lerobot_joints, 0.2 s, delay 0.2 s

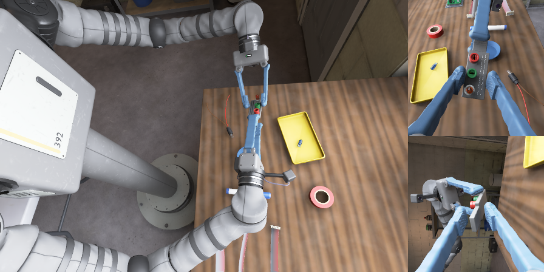R joints 24 22 -29 91 -95 62 -11, 559 18 120, 22 97 -12, 22 -17 -96, 30. L joints 39 29 -29 83 -117 99 -113, 572 95 109, -2 -83 -55, -95 18 -25, 36. Camera 493 -245 685, -14 39 -91, 98 -7 -18
{"right_j1.pos": 23.6, "right_j2.pos": 21.6, "right_j3.pos": -28.6, "right_j4.pos": 90.8, "right_j5.pos": -94.9, "right_j6.pos": 62.0, "right_j7.pos": -11.0, "right_grip.pos": 24, "left_j1.pos": 38.9, "left_j2.pos": 29.1, "left_j3.pos": -29.1, "left_j4.pos": 82.9, "left_j5.pos": -117.3, "left_j6.pos": 99.1, "left_j7.pos": -112.6, "left_grip.pos": 29}

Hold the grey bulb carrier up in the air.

{"right_j1.pos": 23.8, "right_j2.pos": 21.0, "right_j3.pos": -29.0, "right_j4.pos": 90.4, "right_j5.pos": -95.3, "right_j6.pos": 61.5, "right_j7.pos": -10.8, "right_grip.pos": 24, "left_j1.pos": 38.9, "left_j2.pos": 28.9, "left_j3.pos": -29.2, "left_j4.pos": 83.1, "left_j5.pos": -117.4, "left_j6.pos": 98.9, "left_j7.pos": -112.2, "left_grip.pos": 21}
